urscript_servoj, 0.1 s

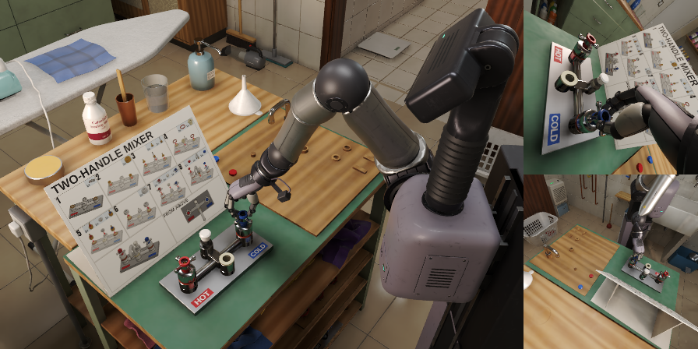R joints 149 -12 -20 135 -56 34 48, 429 -204 119, 0 0 -100, 99 12 0, 17, tips 12 23 104, 20 53 105, 5 53 105, -8 36 47. Torso joints 749. Base. Camera 302 625 1000, 7 -74 -67, -100 -9 -1
servoj([2.6088, -0.2040, -0.3547, 2.3497, -0.9694, 0.5883, 0.8307])
rq_move(201)
set_thumb([0.012, 0.023, 0.104])
set_index([0.020, 0.053, 0.105])
set_middle([0.005, 0.053, 0.105])
set_ring([-0.008, 0.036, 0.047])
set_torso([0.749])
set_base([0.000, 0.000, 0.0000])

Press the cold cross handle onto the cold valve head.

servoj([2.6082, -0.2048, -0.3542, 2.3497, -0.9674, 0.5889, 0.8300])
rq_move(248)
set_thumb([0.014, 0.042, 0.098])
set_index([0.019, 0.044, 0.102])
set_middle([0.005, 0.043, 0.101])
set_base([0.000, 0.000, 0.0005])
